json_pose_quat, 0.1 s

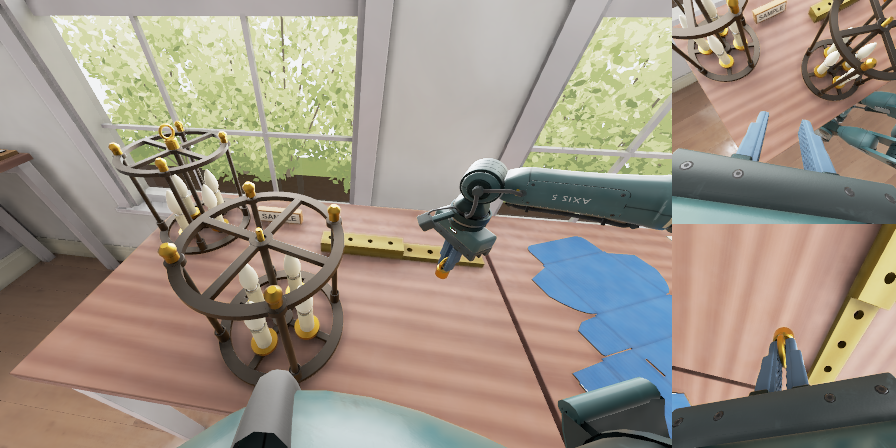R 411 -331 91, 0 1 -100, 98 20 0, 7. L 448 371 357, 23 -45 -86, -89 -46 0, 37. Base. Camera 112 -18 517, 74 -16 -66, -21 -98 0
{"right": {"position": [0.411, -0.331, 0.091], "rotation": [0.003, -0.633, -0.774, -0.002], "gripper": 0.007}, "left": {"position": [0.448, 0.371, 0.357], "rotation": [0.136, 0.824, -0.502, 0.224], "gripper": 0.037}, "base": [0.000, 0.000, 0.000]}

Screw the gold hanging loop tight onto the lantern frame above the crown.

{"right": {"position": [0.412, -0.301, 0.135], "rotation": [0.002, -0.630, -0.776, 0.003], "gripper": 0.000}, "left": {"position": [0.442, 0.315, 0.356], "rotation": [0.175, 0.779, -0.548, 0.250]}}
